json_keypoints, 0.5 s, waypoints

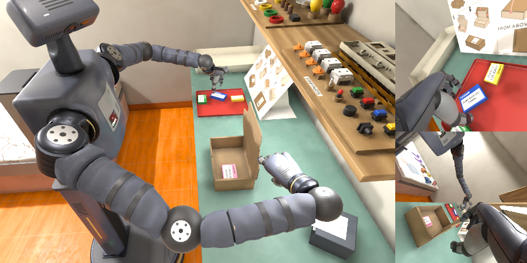R 595 -183 1070, 5 58 -81, -49 72 49, 32, tips 15 14 125, 15 80 126, 6 44 74, -10 40 66, -22 39 59. L 527 518 931, 0 0 -100, -56 -83 0, 43, tips 15 -7 124, 16 -86 125, 6 -44 75, -10 -40 66, -22 -40 59. Base. Camera 379 -629 1664, 2 74 -68, 100 -6 -4
{"right": {"points": [588.9, -252.7, 1167.2, 607.3, -202.0, 1056.9, 581.8, -164.0, 1082.6], "thumb": [14.7, 14.1, 124.7], "index": [15.1, 79.6, 125.5], "middle": [6.2, 43.5, 74.0], "ring": [-10.3, 40.3, 65.9], "little": [-21.5, 39.1, 59.2]}, "left": {"points": [527.4, 518.1, 1051.2, 509.3, 492.0, 931.3, 544.5, 544.1, 931.1], "thumb": [15.3, -7.1, 124.4], "index": [15.6, -86.3, 125.4], "middle": [6.3, -43.6, 74.7], "ring": [-10.0, -40.4, 65.7], "little": [-21.6, -39.5, 59.1]}, "base": [0.0, 0.0, 0.000]}

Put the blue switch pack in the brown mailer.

{"right": {"points": [589.1, -252.7, 1167.5, 607.5, -202.1, 1057.1, 581.8, -163.8, 1083.0], "thumb": [14.7, 14.9, 124.7], "index": [15.1, 79.8, 125.5], "middle": [6.2, 44.0, 73.2], "ring": [-9.6, 40.6, 65.5], "little": [-20.9, 38.9, 58.4]}, "left": {"points": [529.5, 530.7, 1040.6, 512.2, 505.0, 920.5, 546.9, 557.4, 920.7], "thumb": [15.3, -7.4, 124.3], "index": [15.6, -86.0, 125.4], "middle": [6.3, -43.6, 74.8], "ring": [-10.0, -40.5, 65.6], "little": [-21.7, -39.3, 57.5]}, "base": [0.3, 0.0, 0.000]}
